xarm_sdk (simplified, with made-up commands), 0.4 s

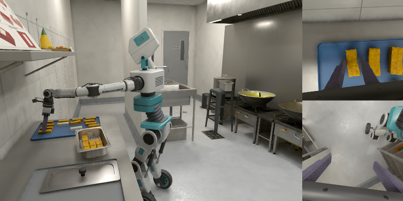R 233 -452 423, 0 0 -100, 0 100 0, 128. L 523 674 33, 16 17 -97, 73 -68 0, 41. Base. Camera -719 1567 555, 41 -88 -23, -91 -42 -1
right.set_servo_cartesian([233.3, -451.6, 423.2, -180.0, 0.0, -180.0])
right.set_gripper_position(850)
left.set_servo_cartesian([522.9, 673.8, 33.1, 179.9, -13.7, 46.9])
left.set_gripper_position(270)
base.move(0.0, 0.0, 0.0)

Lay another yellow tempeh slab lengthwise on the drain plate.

right.set_servo_cartesian([233.2, -451.6, 423.2, -180.0, 0.0, -180.0])
left.set_servo_cartesian([522.8, 673.9, 32.2, 179.9, -13.7, 46.9])
left.set_gripper_position(250)
base.move(0.1, 0.1, 0.0)
